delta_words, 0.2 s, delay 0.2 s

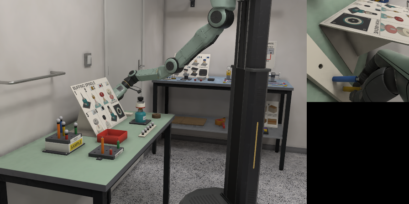R -285 465 2063, -51 82 25, -44 0 -90, 0, tips 20 42 149, 22 68 151, 8 54 78, -13 50 69. Base. Camera 523, 0 21 98, 100 -2 0

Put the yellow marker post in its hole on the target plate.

R right 10 up 50 away 2 ccw 3t501507498i501492498m500500500r500500500 B500500500
